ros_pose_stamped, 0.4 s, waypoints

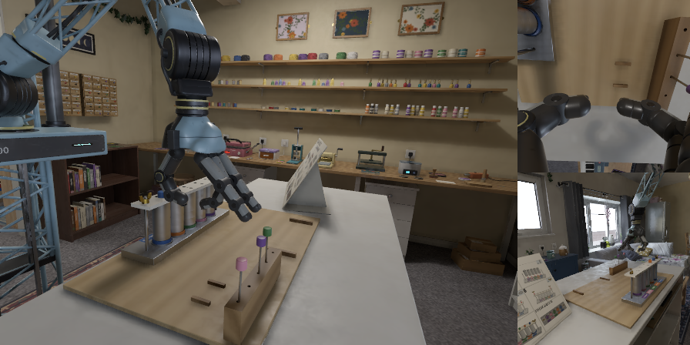R 703 31 185, 1 2 -100, 100 9 1, 30, tips 0 -28 158, 30 119 162, 0 25 160, -30 124 157. Base. Camera 1042 -391 369, -42 88 -21, 90 44 5
pose: {position: {x: 0.7033, y: 0.0313, z: 0.1846}, orientation: {x: -0.675, y: -0.738, z: -0.010, w: 0.006}}
gripper: {position: 0.0297}
thumb: {thumb_x: 0.0000, thumb_y: -0.0275, thumb_z: 0.1580}
index: {index_x: 0.0303, index_y: 0.1192, index_z: 0.1618}
middle: {middle_x: 0.0000, middle_y: 0.0255, middle_z: 0.1599}
ring: {ring_x: -0.0303, ring_y: 0.1242, ring_z: 0.1574}
base: {forward: 0.0000, left: 0.0000, turn_left: 0.000}

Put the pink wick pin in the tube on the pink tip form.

pose: {position: {x: 0.8555, y: -0.0381, z: 0.1651}, orientation: {x: -0.674, y: -0.738, z: -0.003, w: 0.000}}
gripper: {position: 0.0295}
thumb: {thumb_x: 0.0000, thumb_y: -0.0279, thumb_z: 0.1578}
index: {index_x: 0.0303, index_y: 0.1243, index_z: 0.1575}
middle: {middle_x: 0.0000, middle_y: 0.0262, middle_z: 0.1594}
ring: {ring_x: -0.0303, ring_y: 0.1243, ring_z: 0.1572}
